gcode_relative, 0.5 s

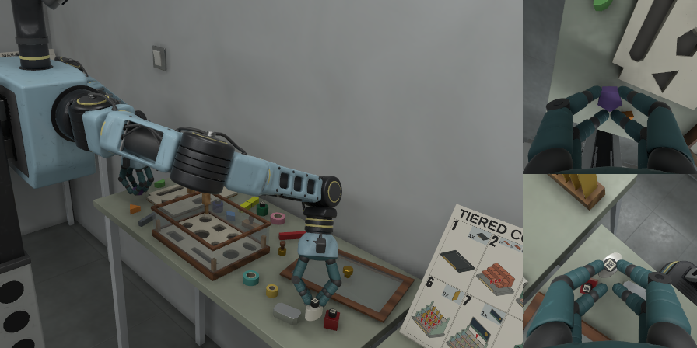R 326 -621 88, -34 -31 -88, -67 74 0, 14, tips 19 -15 131, 19 16 131, -19 11 129, -19 -11 129. L 350 134 47, 0 0 -100, 38 -93 0, 19, tips 19 17 131, 19 -18 131, -19 -9 128, -19 9 128. Base. Camera -318 -1092 704, 65 65 -40, 72 -69 4

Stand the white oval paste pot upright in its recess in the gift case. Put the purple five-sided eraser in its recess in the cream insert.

T1 G91 G1 X31.6 Y115.0 Z55.0 A-0.1 B0.2 C32.5 S0.4
T1 M100 (thumb) 0.0 2.0 -0.7
T1 M100 (index) 0.0 -3.8 -1.4
T1 M100 (middle) 0.0 -3.9 -1.0
T1 M100 (ring) 0.0 3.9 -1.0
T2 G91 G1 X67.9 Y-43.6 Z-0.2 A-0.1 B0.0 C-25.6 S3.9
